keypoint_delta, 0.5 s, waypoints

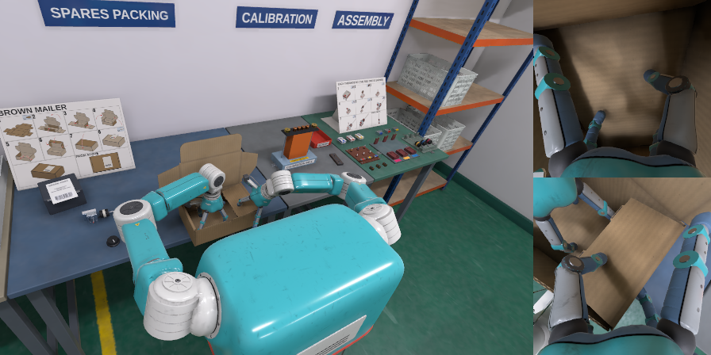R 37 810 831, -48 82 31, 82 30 48, 59, tips 0 -36 123, 96 0 109, 0 36 123, -95 0 110. L -93 868 789, 2 100 2, -93 1 37, 79, tips 0 46 123, 96 0 109, 0 -46 124, -91 0 113. Base. Camera 1663, 9 63 78, 99 -14 0

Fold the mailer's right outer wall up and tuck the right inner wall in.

R469507494564533538548495511t500508499i499500501m500490498r501500500 L500516500494499500502501497t500501500i500500500m500498501r497500497 B500500500
